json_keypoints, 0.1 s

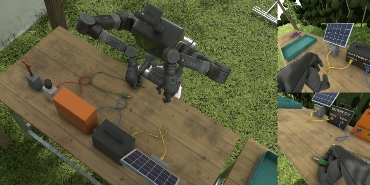R 384 71 -4, -12 36 -93, 95 31 0, 15, tips 17 26 106, 17 68 108, 7 43 74, -10 40 66, -21 39 60. L 518 280 248, 32 -19 -93, -50 -87 0, 15, tips 17 -26 106, 17 -68 108, 7 -43 74, -10 -40 66, -22 -39 60. Base. Camera 1232 537 1527, -45 -24 -86, -56 83 6
{"right": {"points": [397.6, 28.4, 107.6, 367.0, 65.7, -3.7, 400.1, 76.4, -3.8], "thumb": [17.4, 25.7, 106.3], "index": [17.3, 67.6, 107.7], "middle": [6.5, 43.5, 74.1], "ring": [-10.0, 40.1, 65.9], "little": [-21.2, 38.8, 59.9]}, "left": {"points": [479.3, 302.4, 359.3, 508.9, 265.0, 247.8, 526.3, 295.1, 247.7], "thumb": [17.2, -25.9, 106.2], "index": [17.1, -67.8, 107.7], "middle": [6.6, -43.3, 74.0], "ring": [-9.9, -40.3, 66.4], "little": [-21.7, -39.4, 59.8]}, "base": [0.0, 0.0, 0.000]}

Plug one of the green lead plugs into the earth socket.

{"right": {"points": [398.3, 29.2, 109.5, 371.3, 67.8, -1.7, 397.7, 76.0, -1.8], "thumb": [17.4, 30.7, 106.4], "index": [17.5, 62.8, 107.8], "middle": [6.6, 43.8, 73.8], "ring": [-10.0, 39.7, 65.6], "little": [-20.9, 38.7, 59.9]}, "left": {"points": [479.3, 302.1, 359.3, 509.0, 264.8, 247.8, 526.3, 294.9, 247.8], "thumb": [16.4, -25.3, 106.7], "index": [17.0, -67.7, 107.7], "middle": [6.6, -44.1, 73.4], "ring": [-9.9, -40.2, 65.6], "little": [-21.5, -39.5, 59.8]}}
